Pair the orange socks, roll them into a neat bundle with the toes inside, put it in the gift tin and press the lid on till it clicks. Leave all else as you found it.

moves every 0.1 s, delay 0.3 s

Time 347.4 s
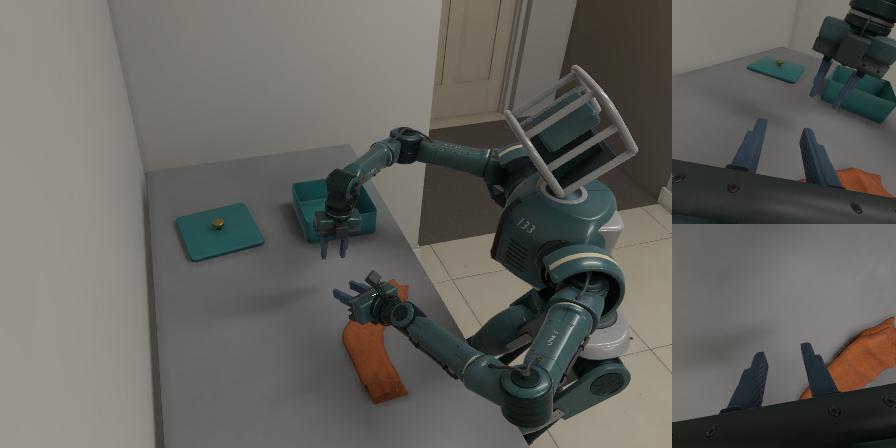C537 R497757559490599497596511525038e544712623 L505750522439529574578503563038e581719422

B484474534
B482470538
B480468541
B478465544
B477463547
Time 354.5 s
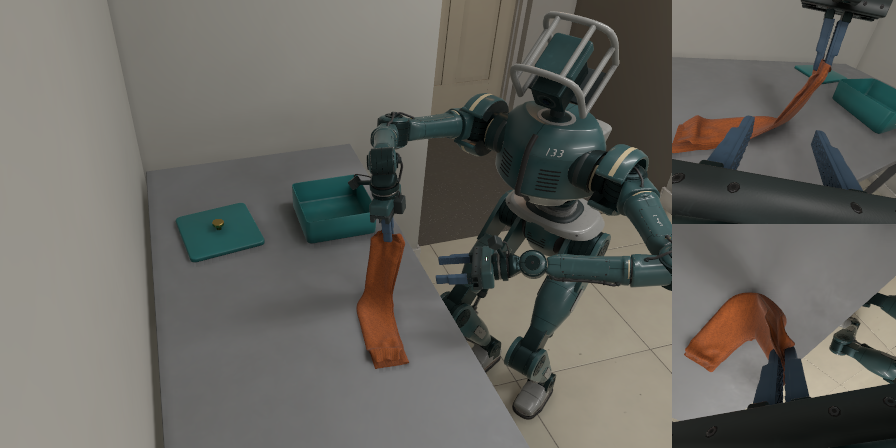C537 R531740556512599495535500594005e537705630 L559749539405525521523504597065e682723509

L467494523504504507500
L470495520504503507500
L476495517504502506500
L481496514504501504500
L489498509503501502500
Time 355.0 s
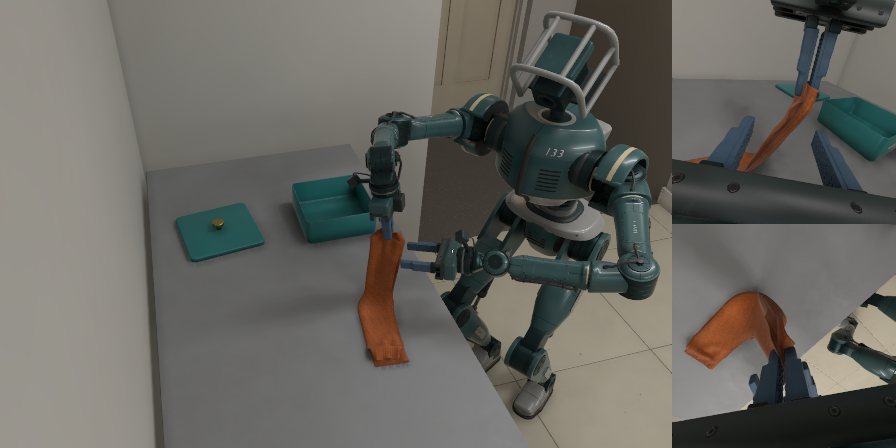C537 R531739556513599495534500594005e537705630 L540746551406511531532503595065e663733513

hold
hold
hold
L500500500500500500460
L499500500500500500460
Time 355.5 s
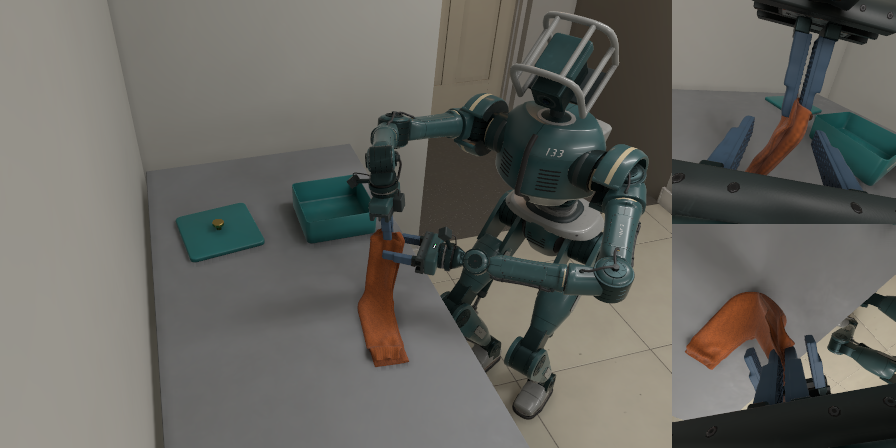C537 R531739556513599495534500594005e537705630 L531745556406504534534500594065e654739517

L498500501500500500460
L498500501500500500460
L499500501500500500460
L499500500500500500463
hold
L499500500
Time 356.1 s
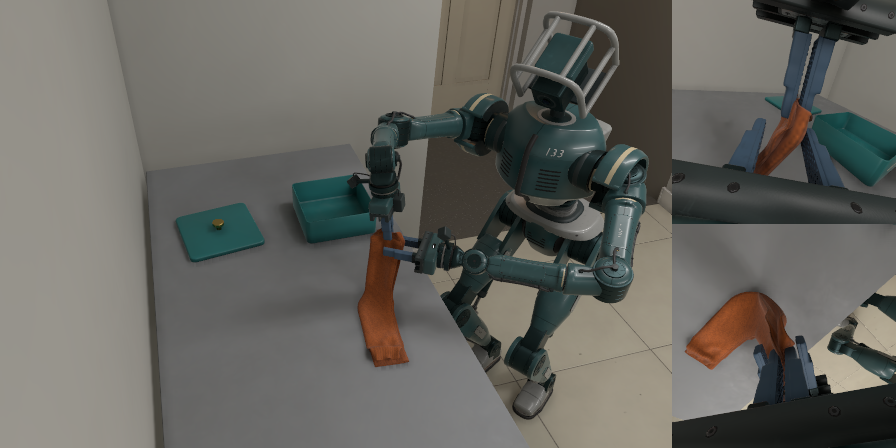C537 R531739556513599495534500594005e537705630 L531745557406504534534500594037e654739517

L499500501
L498500500
hold
hold
hold
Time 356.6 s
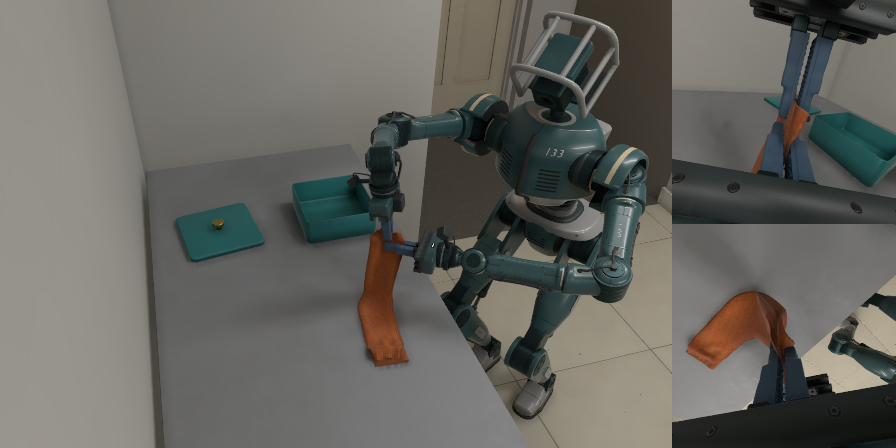C537 R531739556513599495534500594005e537705630 L530745557406503535535500594004e653739517

R501499501500499499540 L499500499500502501500
R501497501500500499540 L499499499500504501500
R500493501501500500540 L500499500501505501500
R498489501500500500540 L501499501501504501500
R496483503500501499540 L501500501500503501500
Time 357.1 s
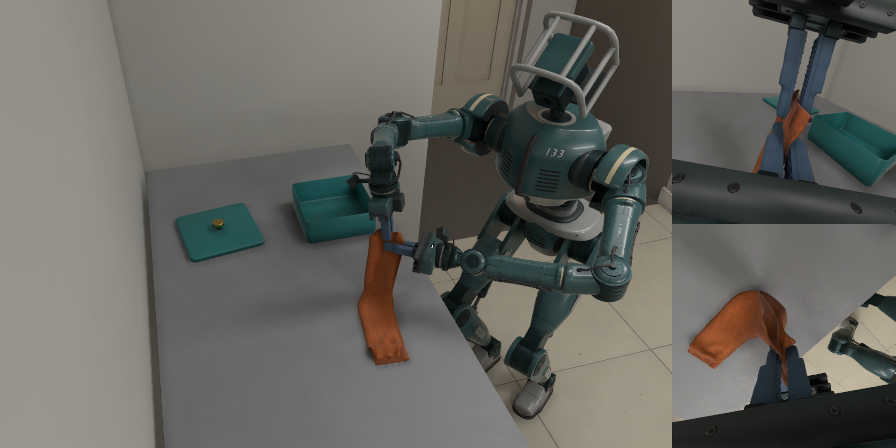C537 R531739556513599495534500594009e537705630 L530745557407503536536500593004e653738517

R492478506499503497540 L500500501503502499500
R487484510496508493537 L500499501520501491500
R483495514493514488500 L500500500539500481500
R483502515494514487500 L499500500549499477500
R487502512495511490500 L499500500550498476500
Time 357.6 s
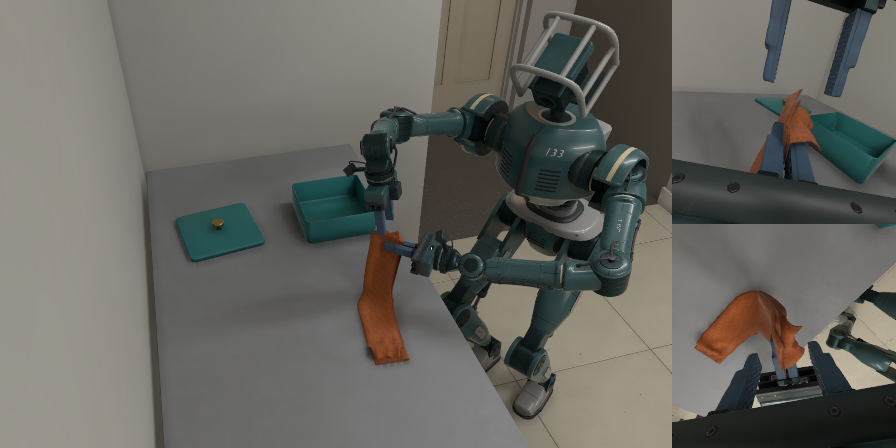C537 R529731558516599493537500593058e538701630 L530745558409501542541494591004e652734517

R494502506497506495500 L500500500550497476500
R498501502499502498500 L500500500550497476500
L500501500551496477500
L500500499551495478500e498493500
L500500499551495478500
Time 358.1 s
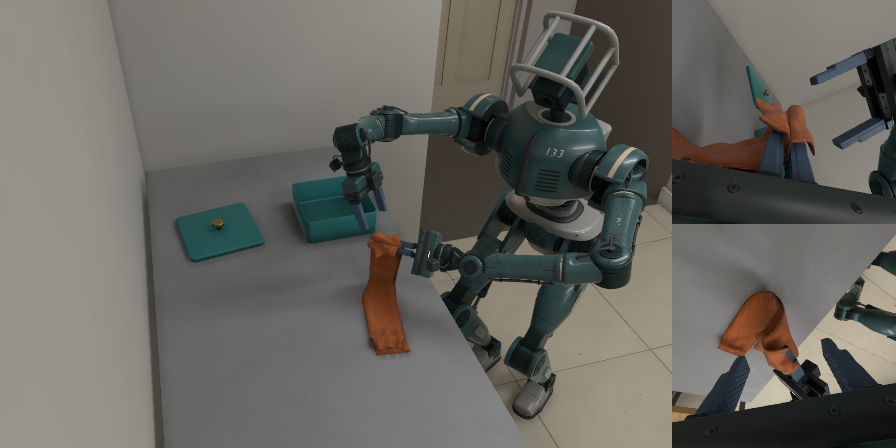C537 R522731564530594481554500584082e532706640 L530745557408504540517413547004e651727516

L500500499551495478500
L500501499551494478500
L500501499551494479500
L500501499552494480500
L500500499552493481500
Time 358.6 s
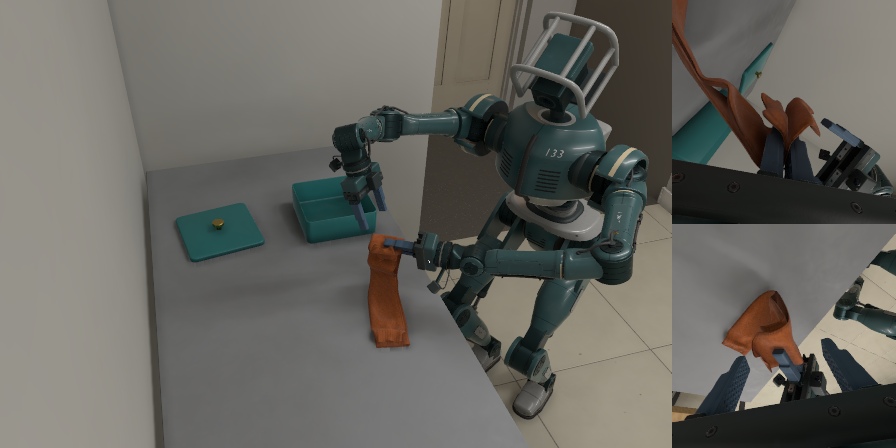C537 R522731564530594481554500584082e533706639 L530745557407506536481408466004e651724516

L499500499552492481500
L499500499552492481500
L500501499552493482500
L500500499552492483500
L500501499553492483500
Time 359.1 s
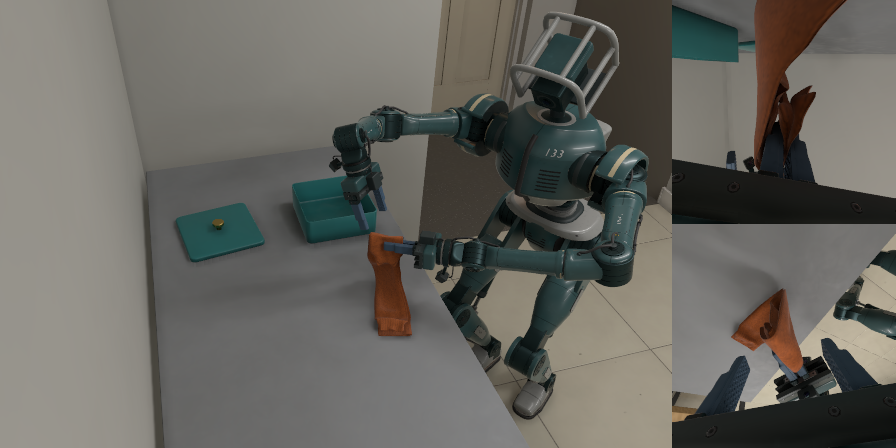C537 R522731564530594481554500584082e533706639 L530745557405509531469496405004e651726516

L500500500553492484500
L500501499553493484500
L500501499553493485500
L500500499552493485500
L500501500548494485500
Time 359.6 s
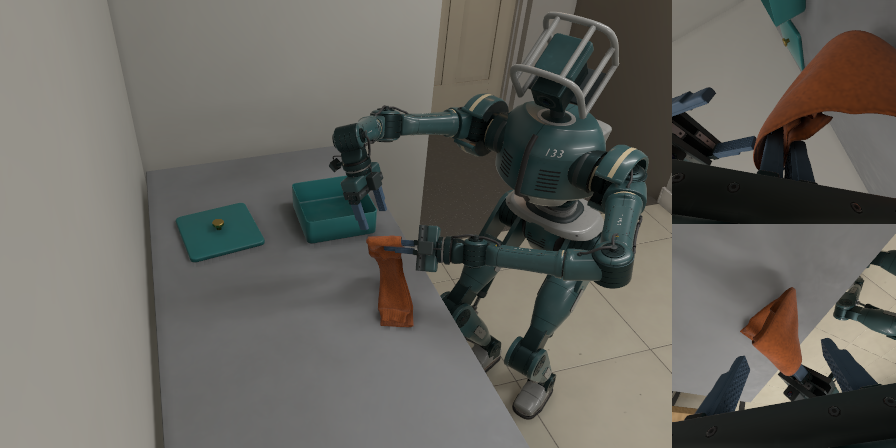C537 R522731564530594481554500584082e533706639 L530745557404511527494583444004e651727516

L500500500530497491500
L500500500511499497500
L500500500
hold
hold
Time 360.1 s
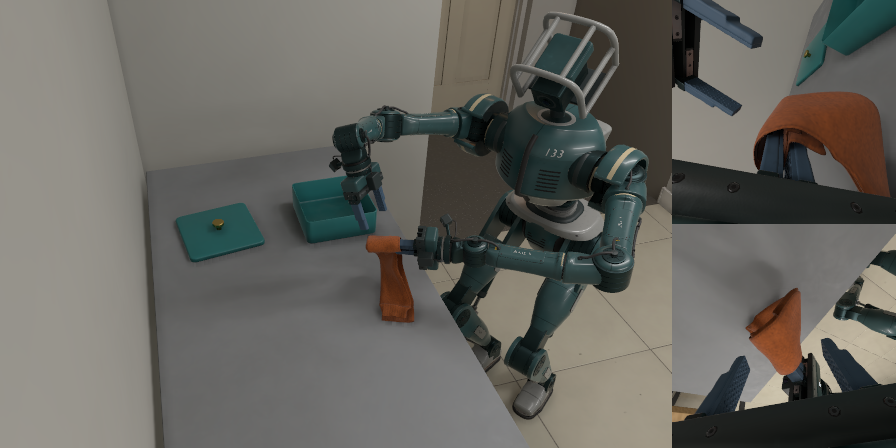C537 R522731564530594481554500584082e533706639 L530745556404513526517597515004e652730516

L500500500520497493500
L500501500541494487500
L500500500550493484500
L500501500550493484500
L500500500550493484500
L500501501550492484500
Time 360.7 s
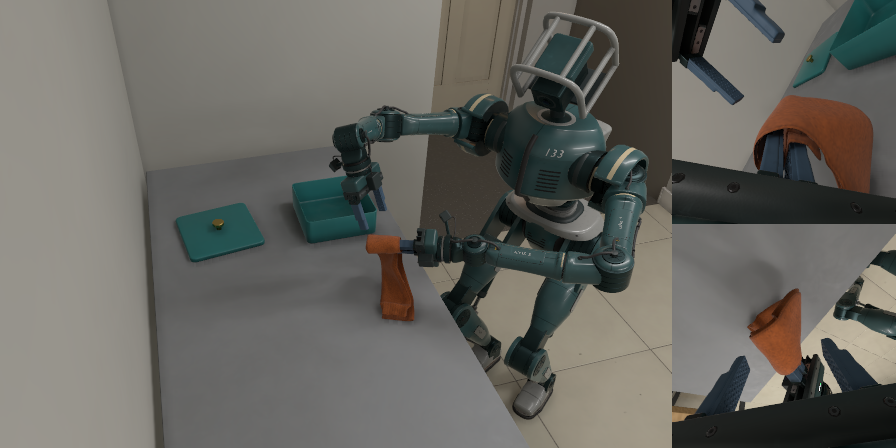C537 R522731564530594481554500584082e533706639 L530745556404514526523591535004e652730516

L500501500550492484500
L501501501550492483500e499500500
L501500500550492483500
L501500501549492482500
L500501500549492482500
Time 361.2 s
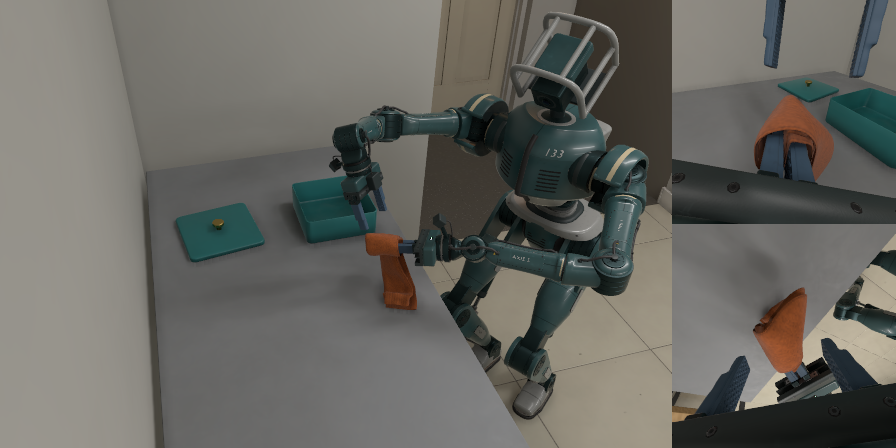C537 R522731564530594481554500584082e533706639 L530746557405518527530517594004e652733516

L500501501549492481500
L500501501549491481500
L501501501549491480500
L501501501549491479500e498509503
L501500502548491478500
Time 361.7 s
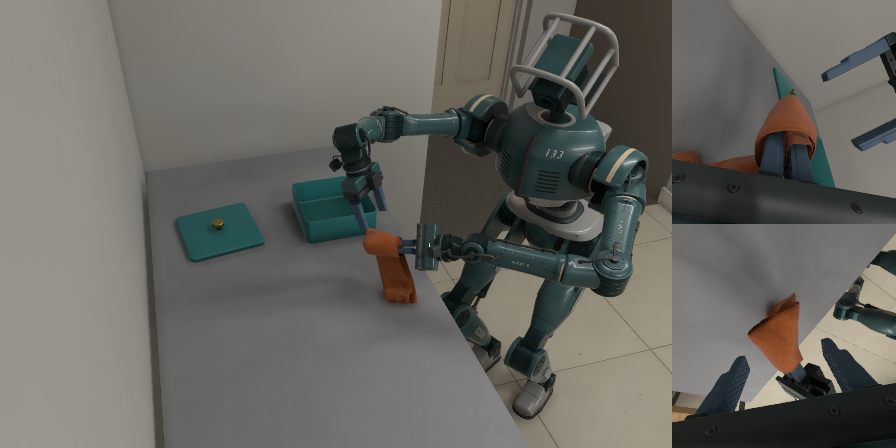C537 R522731564530594481554500584082e533706639 L530746557408522532503423563004e652734517

L500500502547490477500e497502502
L501502501547490477500
L501501500548489476500
L501501500548488475500e498498500
L500499501549487475500
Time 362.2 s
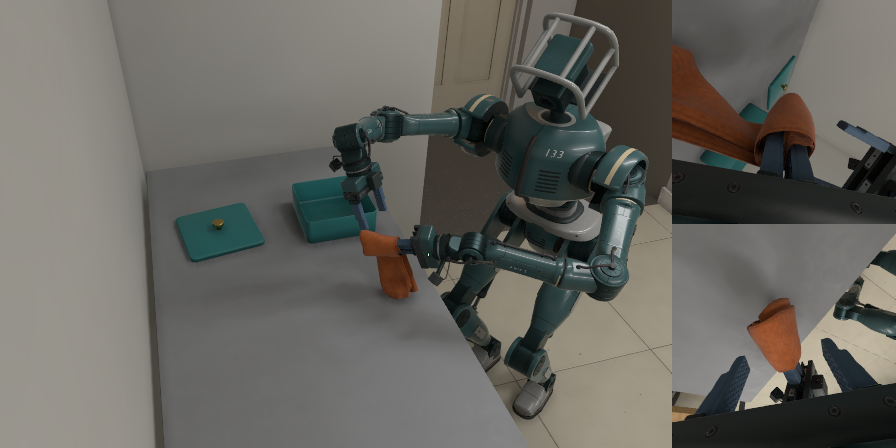C537 R522731564530594481554500584082e533706639 L530746557412528538463410479004e651738518

L500500501549486474500
L500500501549486473500
R500501500 L501500501547487473500e498495500
R501506499 L501500501540490477500
R503512498 L500499502532492481500e498481497
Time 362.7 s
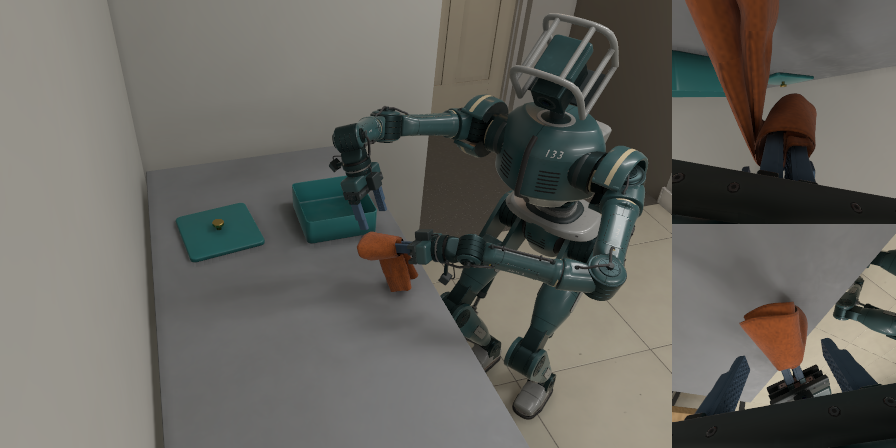C537 R522731564530594481554500584082e533706639 L531747558416530545449483415004e650738519

R504516497 L500500502528493483500e498464494
R505519497 L500499499521494487500e500466495
R507525496
R508530495 L500500500502499498500
R508532494 L500500500
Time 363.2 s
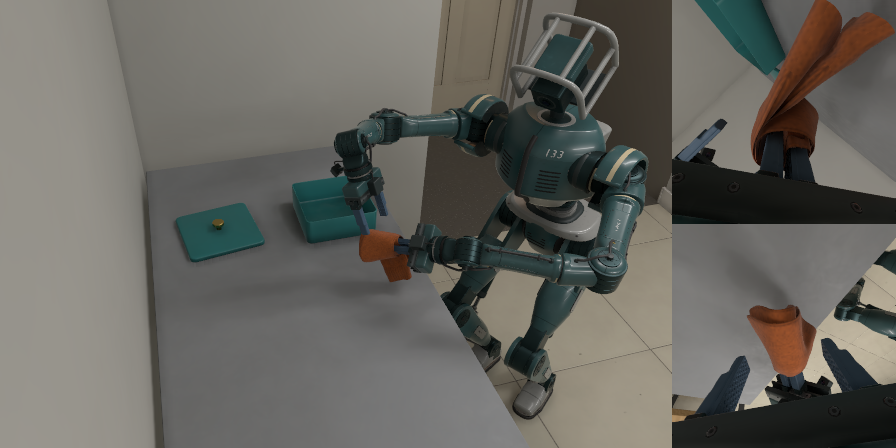C537 R523735563530594481554500584082e532708640 L531747559419530551474559424004e649730517

R508528495
R507523496
R504515497
hold
hold
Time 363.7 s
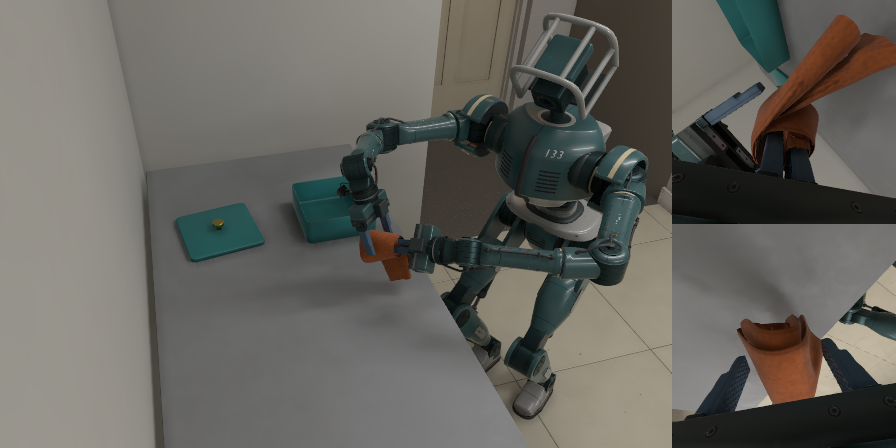C537 R527750560530594481554500584082e531716641 L531747558420531551480567428004e648726517

hold
R500500500
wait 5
R500500500500500500460
R500500500500500500460
R500501500500500500460
R500501500500500500460
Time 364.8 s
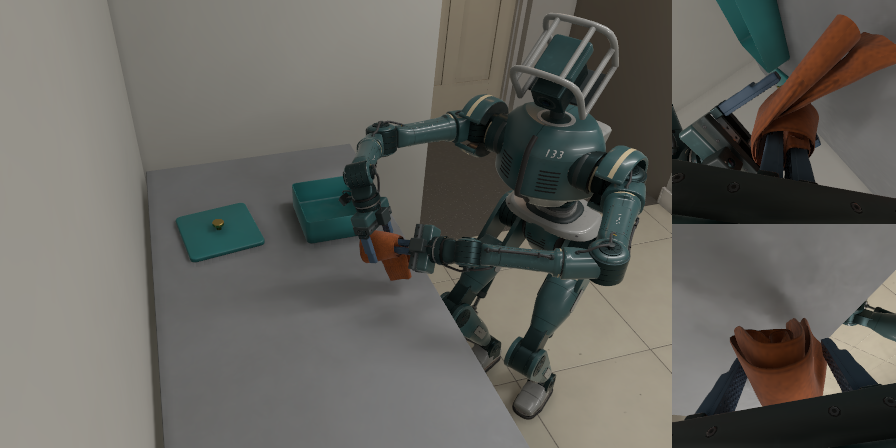C537 R529754560530594481554500584082e531718641 L531747558420531551480567428004e648726517

R500500500500500500490
R500500500500500500490
R500500500500500500490
R500500500500500500490
R500500500500500500490
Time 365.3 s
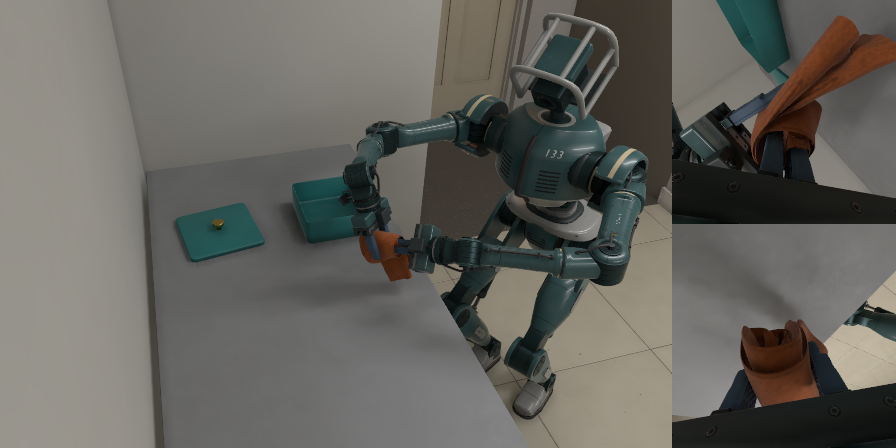C537 R529754560530594481554500584051e531718641 L531747558420531551480567428004e648726517

R501500500500500500490
R501500500500500500490
R501500500500500500490
R501499500500500500490
R501499500500499500490
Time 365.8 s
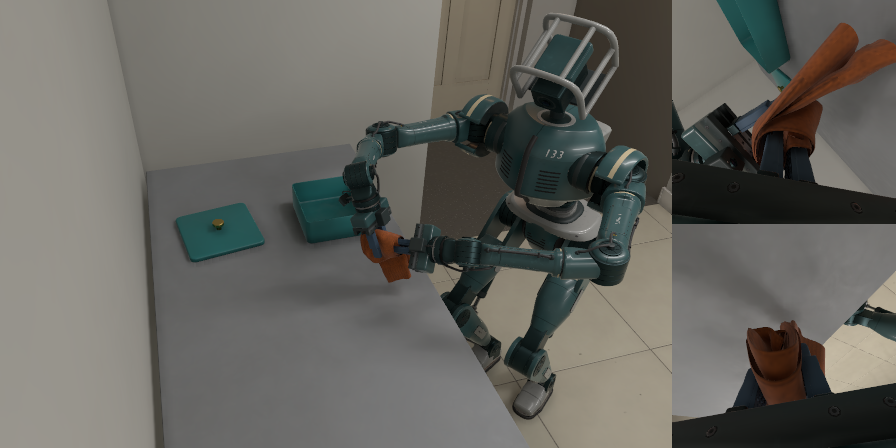C537 R528754560530594481554500584031e531718641 L531747558420531551480567428004e648726517

R501499500500499500490
R501499500500500500490
R501499500500500500490
R502500500499500500490
R502500499499500500491
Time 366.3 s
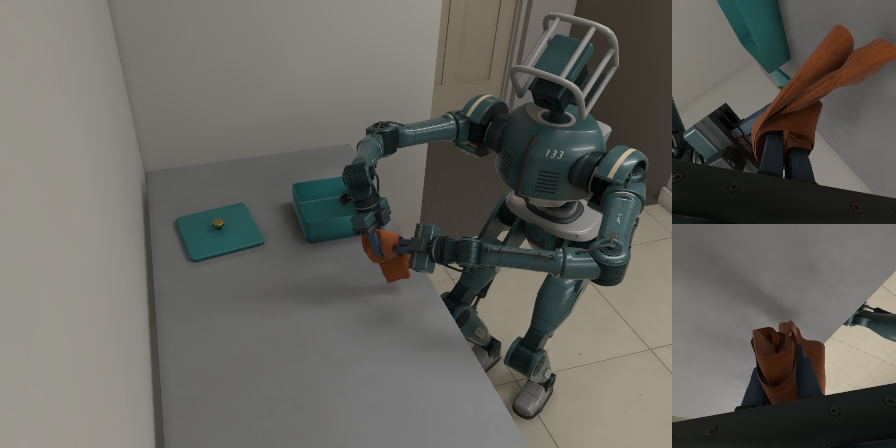C537 R528754560530594482554499584020e531718641 L531746558420531551479567428004e649726517

L499501499501499500500
R502500499
R502501499
hold
L498500500
